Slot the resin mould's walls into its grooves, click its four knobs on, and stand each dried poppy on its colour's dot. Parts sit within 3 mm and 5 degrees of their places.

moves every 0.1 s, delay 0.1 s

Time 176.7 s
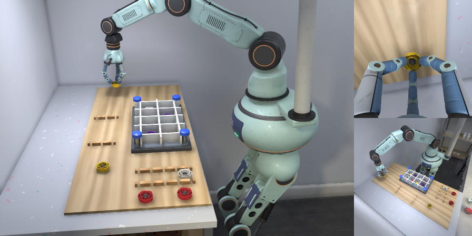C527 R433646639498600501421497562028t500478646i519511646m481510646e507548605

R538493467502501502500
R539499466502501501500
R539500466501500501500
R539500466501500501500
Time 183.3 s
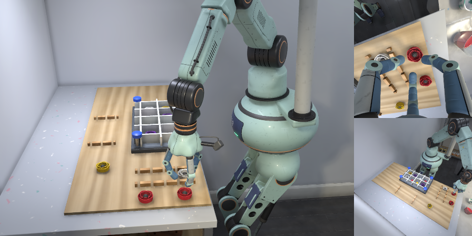C527 R506655459500600501432501427039t500473647i524514647m476514647e538536516

R500508501
R500502501500500500500
hold
hold
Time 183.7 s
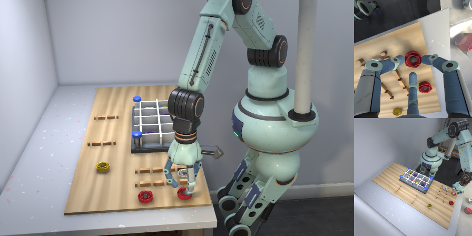C527 R506658459500600500432500427039t500473647i524514647m476514647e538537516

R500506500
R500512500t500505500i495497500m505497500
R500509500
R500503500t500505500i495497500m505497500
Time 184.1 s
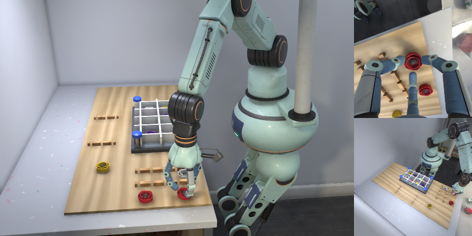C527 R506661459500600500432500427031t500477647i521512647m479512647e537539515

Rt500505500i495497500m505497500
Rt500504499i495497498m506497498
Rt500504498i494497497m506497497
Rt500503498
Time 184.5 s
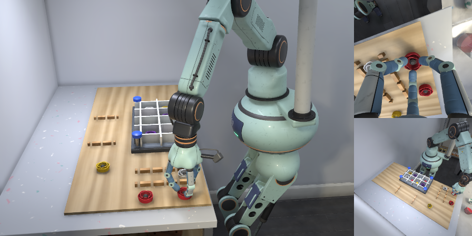C527 R506661459500600500432500427027t500479647i519511647m481510647e537538515

hold
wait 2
R500500500
R500499500
R500496500
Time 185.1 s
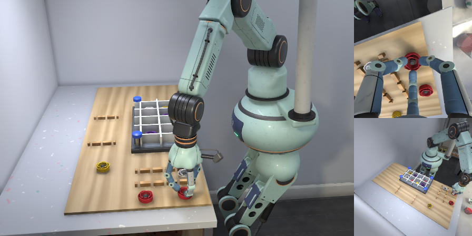C527 R506661459500600500432500427027t500479646i519511647m481511647e537538515

R500484501
R499470505
R498461515499500500500
R497460528499500501500
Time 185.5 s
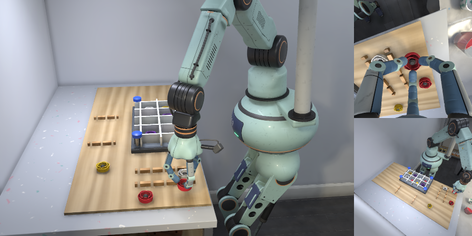C527 R505650462500600500432500427027t500479646i519511647m481511647e539531520

R494469540498499502500
R493481548498499502500
R493491553498499502500
R493497554498499502500
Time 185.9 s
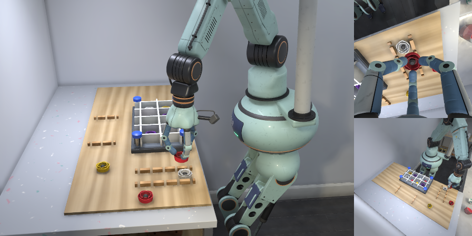C527 R502640485496600495433494426027t500479646i519511647m481511647e543518536

R492499555498499502500
R492500555498499502500
R493500554498499503500
R493500554498499503500
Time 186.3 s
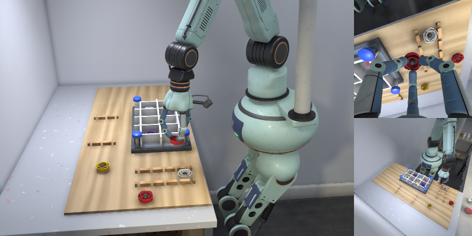C527 R499640506493599491435489425027t500479646i519511647m481511647e545511550

R493501554498499502500
R493502554498499502500
R493505551498499503500
R493508547498499503500
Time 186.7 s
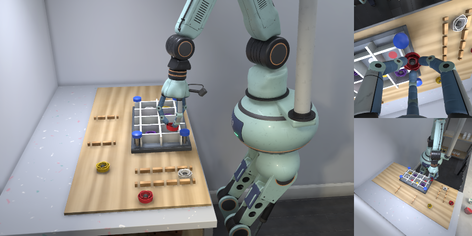C527 R496641532490598486436482425027t500479646i519511647m481511647e547508561

R496513533
R498516517500499501500
R499512506
hold
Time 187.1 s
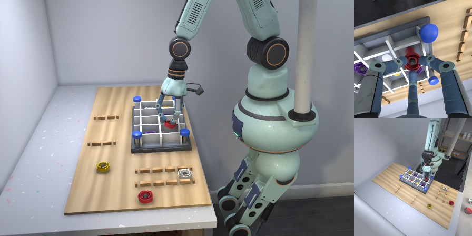C527 R495646538489598485437481424027t500479646i519511647m481511647e543509564

hold
hold
R499508499
R499516498501500500500
